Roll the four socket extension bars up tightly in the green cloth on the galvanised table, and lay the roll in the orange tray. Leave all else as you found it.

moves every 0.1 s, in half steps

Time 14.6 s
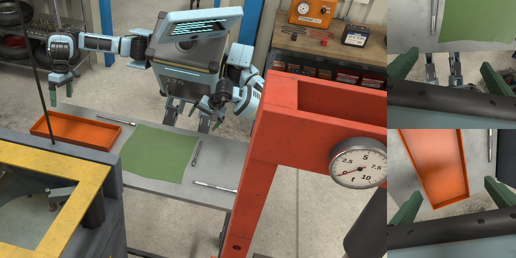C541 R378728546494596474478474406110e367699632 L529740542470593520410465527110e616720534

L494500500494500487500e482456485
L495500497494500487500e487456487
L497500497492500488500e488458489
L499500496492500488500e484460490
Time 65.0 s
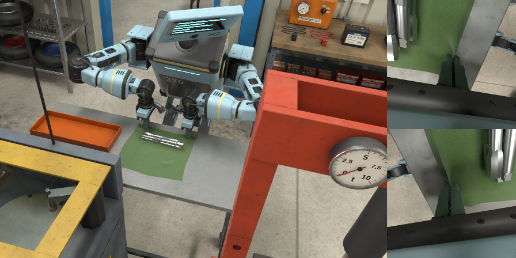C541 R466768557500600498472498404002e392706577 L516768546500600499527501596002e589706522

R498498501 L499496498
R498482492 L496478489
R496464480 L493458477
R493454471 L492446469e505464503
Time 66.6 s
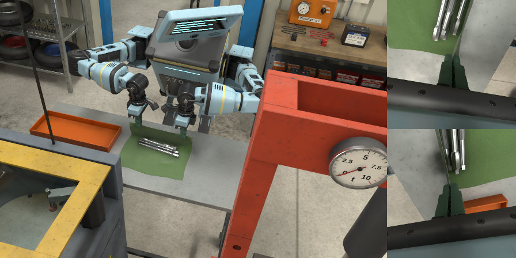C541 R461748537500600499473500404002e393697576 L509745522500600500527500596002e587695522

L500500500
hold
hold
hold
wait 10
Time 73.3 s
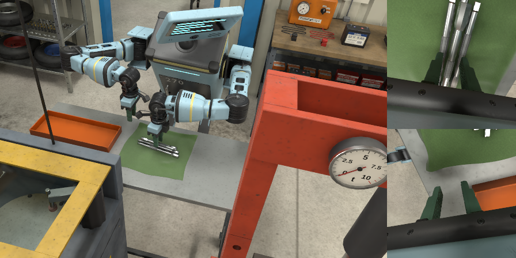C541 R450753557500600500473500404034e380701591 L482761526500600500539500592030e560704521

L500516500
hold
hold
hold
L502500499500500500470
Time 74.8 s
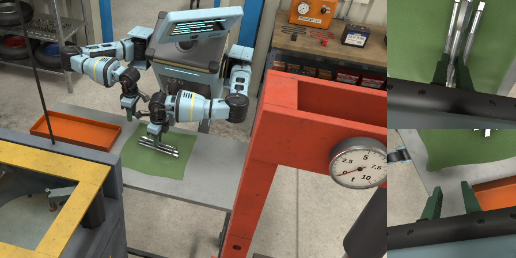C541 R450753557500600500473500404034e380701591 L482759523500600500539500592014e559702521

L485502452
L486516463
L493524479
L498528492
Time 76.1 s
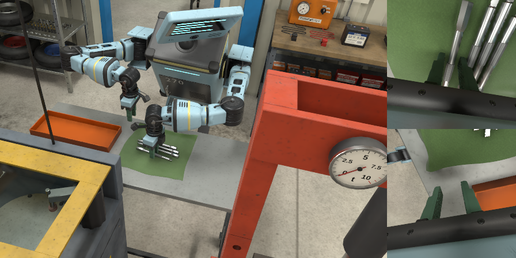C541 R450753557500600500473500404034e380701591 L479767515500600500539500592025e556708522

hold
L500490500
L500476500
L502470506
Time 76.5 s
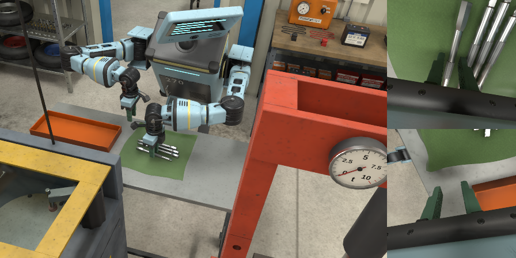C541 R450754557500600500473500404034e380701591 L479764515500600500539500592025e556706522

L504474513
L506482513
L504492507
L501498502
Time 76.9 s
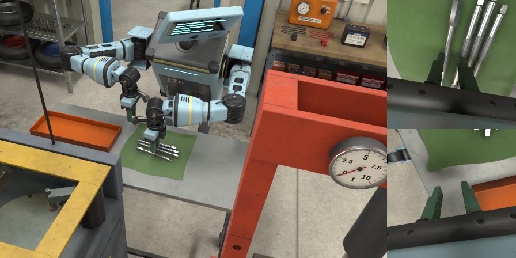C541 R450753557500600500473500404034e380701591 L480761517500600500539500592025e557704521

hold
hold
L500500500501500502527
hold
L500500500500500500500
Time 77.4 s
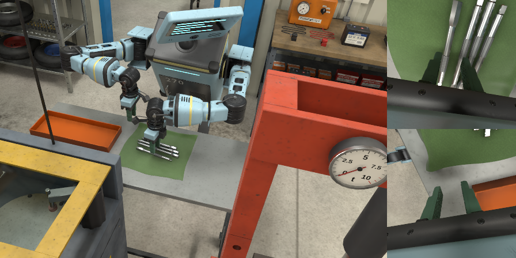C541 R450753557500600500473500404034e380701591 L480760517500600500539500592035e557704521

hold
hold
hold
L499506498
L499516498e500502500
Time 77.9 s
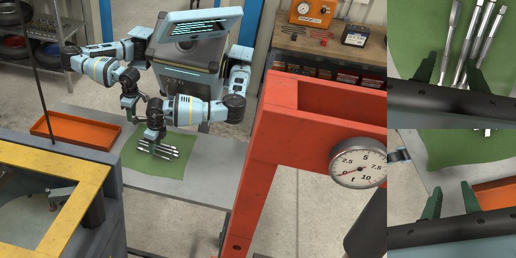C541 R450753557500600500473500404034e380701591 L480761517500600500539500592052e557705521

L499520498e500504500
L500518500e500506500
L500518500
L500520500
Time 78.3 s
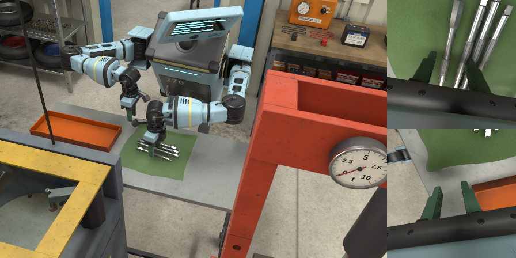C541 R450753557500600500473500404034e380701591 L479764517500600500539500592052e557705521

L500524500
hold
hold
L502514499
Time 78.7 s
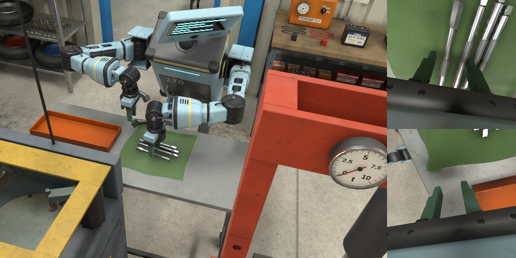C541 R450753557500600500473500404034e380701591 L479764517501600501539499592052e556706521

L502504499
L498506494
L494502489
L496502489
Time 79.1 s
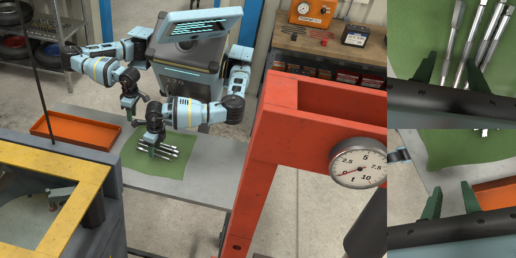C541 R450753557500600500473500404034e380701591 L479764516500600501539499592052e556706521

L496502489
hold
hold
L501504504
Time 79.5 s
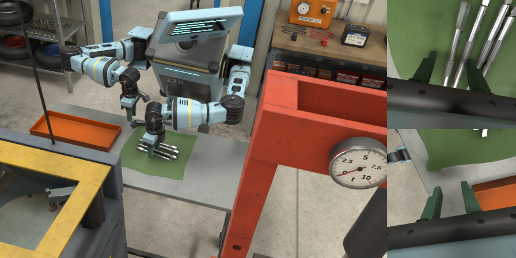C541 R450753557500600500473500404034e380701591 L479764514500600501539499592052e556706522

L503504510
L502508508
L501514504
L501518502
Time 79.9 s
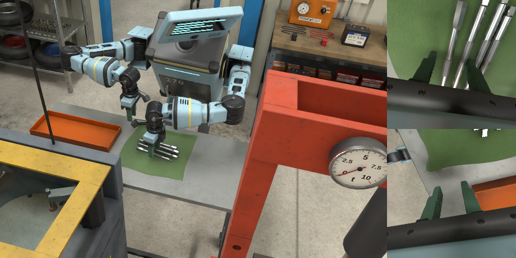C541 R450753557500600500473500404034e380701591 L479764516500600500539500592052e556706521

L501524502
hold
hold
L501514502
L500504500
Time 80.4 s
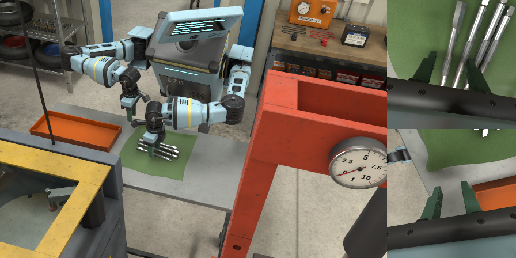C541 R450754557500600500473500404034e380701591 L479763516501600501539499592052e556706521

L498506494
L496502487
hold
L498502494
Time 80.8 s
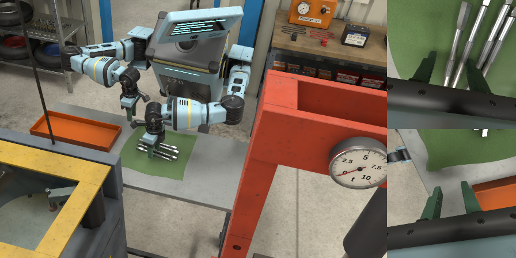C541 R450753557500600500473500404034e380701591 L479764514500600501539499592052e556706522

L499496498
L500490500
L502488508
L504494513
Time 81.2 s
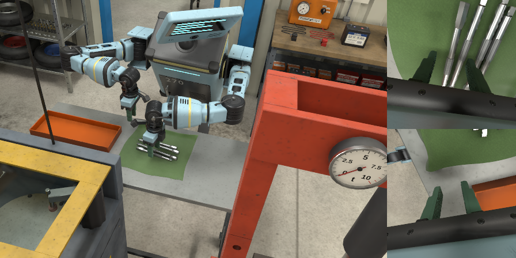C541 R450753557500600500473500404034e380701591 L479762515500600500539500592052e556705521

L503498510
hold
hold
L500510500e500498500
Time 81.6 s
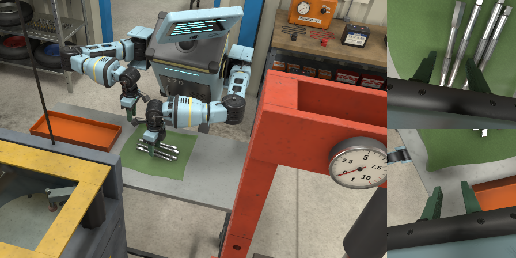C541 R450753557500600500473500404034e380701591 L479762516500600500539500592052e557705521

L500518500
L500522500
L499522498
hold
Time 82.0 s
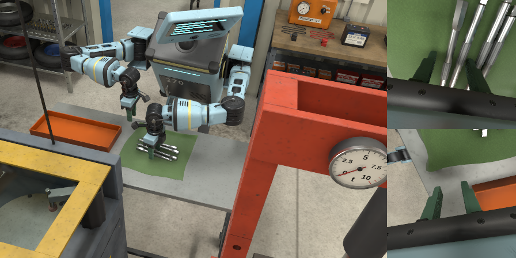C541 R450753557500600500473500404034e380701591 L479767516500600500539500592052e556707521

L500504500
hold
hold
L502500499500500500460
L502500499500500500460
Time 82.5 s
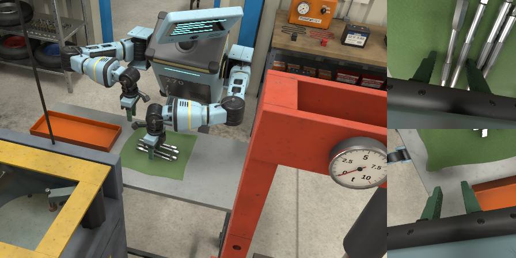C541 R450753557500600500473500404034e380701591 L479767516500600500539500592052e556707521

L502500499500500500460
hold
hold
hold
L500500500500500500460
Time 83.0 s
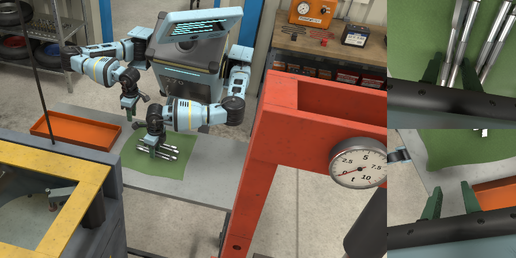C541 R450753557500600500473500404034e380701591 L480767516500600500539500592031e557707521

L500500500500500500469
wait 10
L500496500
L500478500
L501456504
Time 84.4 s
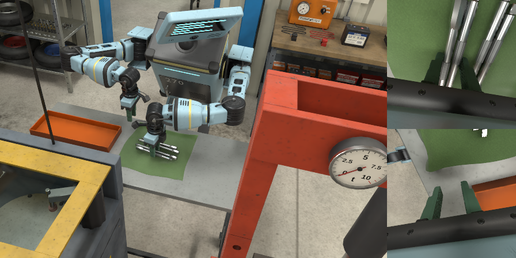C541 R450754556500600500473500404034e380701591 L480765516500600500539500592030e557706521

L505454522
L509466541500498500500
L514482554500496500500e516482499
L514494556
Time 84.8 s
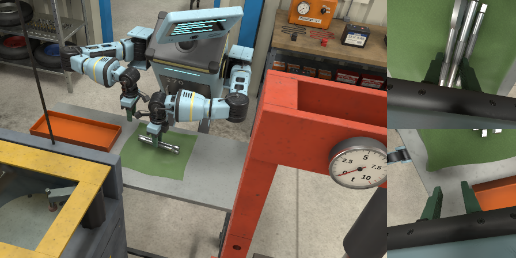C541 R450753557500600500473500404034e380701591 L482758525500600499537501593030e559702521

L511508541
L505518522
L502520508
L501516502
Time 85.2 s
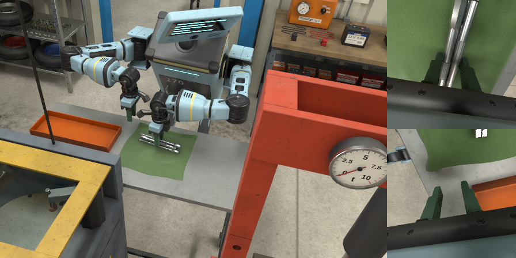C541 R450754556500600500473500404034e380701591 L483762529500600500537500593030e560704521

L500508500
hold
L500502500
hold
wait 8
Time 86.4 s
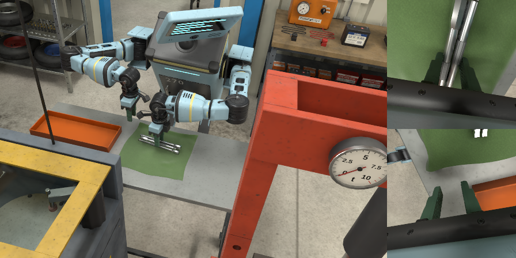C541 R450753557500600500473500404034e380701591 L483763529501600500537500593030e560704521

L500500500501500502513
hold
hold
hold
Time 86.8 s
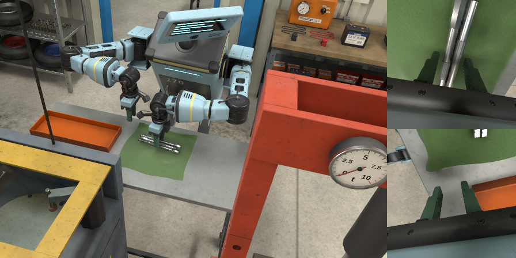C541 R450753557500600500473500404034e380701591 L483763529500600500537500593043e560704521

L498502501
L498510501
L500518500
L500520500
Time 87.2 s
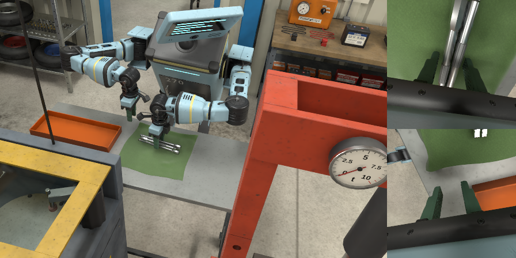C541 R450753557500600500473500404034e380701591 L483765529500600500537500593043e560706521

L499516498
L500510500
hold
hold
L500500500500500500460
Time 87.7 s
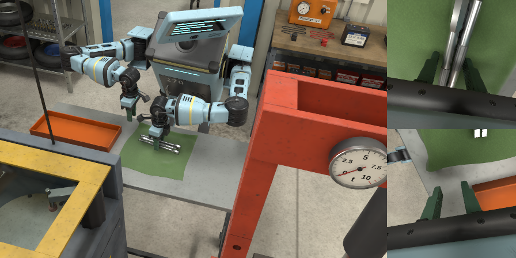C541 R450753557500600500473500404034e380701591 L483767529500600500537500593043e560707521

L502500499500500500460
L502500499500500500460
L501500497500500500469
hold
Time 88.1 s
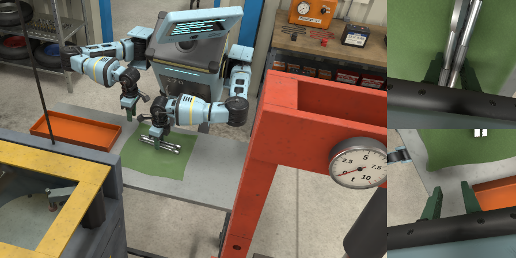C541 R450753557500600500473500404034e380701591 L483767529500600500537500593031e560707521

hold
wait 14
L501492497500492500500
L502486493500484500500
L501488489500484500500
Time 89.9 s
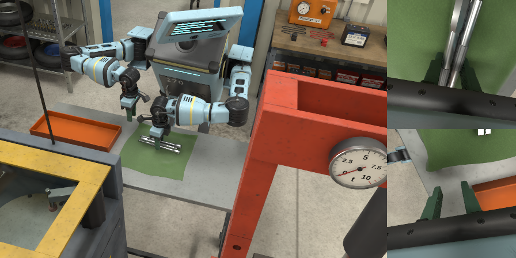C541 R450754556500600500473500404034e380701591 L484766528500600500531500595031e561707521

L500496487500488500500
L501504491
L501506497
hold
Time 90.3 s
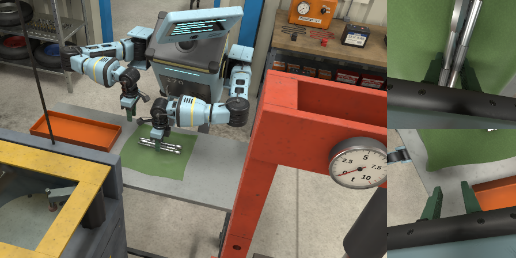C541 R450753556500600500473500404034e380701591 L484767526500600500526500597031e561707521

hold
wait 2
L500500500500500500513
hold
hold
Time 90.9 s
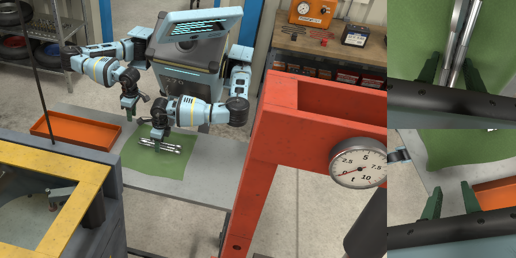C541 R450754557500600500473500404034e380701591 L484767526500600500526500597044e561707521

hold
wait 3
L500488500e500486500
L500470500
L500456500
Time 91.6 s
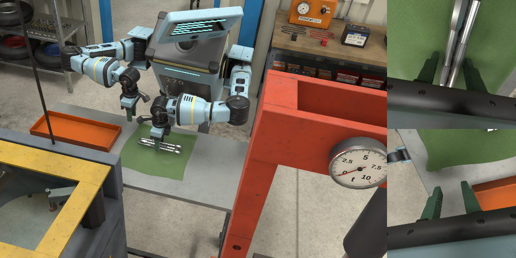C541 R450754557500600500473500404034e380701591 L484764526500600500526500597044e561705521

L500452500
L503456503
L510458505
R508502499 L531472517
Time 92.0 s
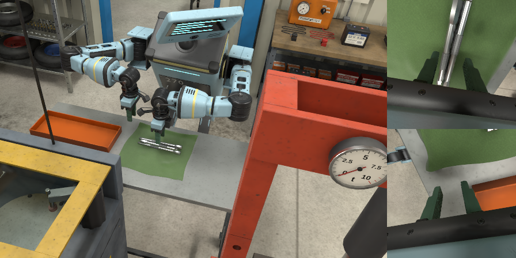C541 R450753557500600500473500404034e380701591 L485754527500600500526500596044e562700521

R521508501 L557488534e554486497
R537514503 L574500545
R546516504 L581506549502502499500
R547516503 L581514547
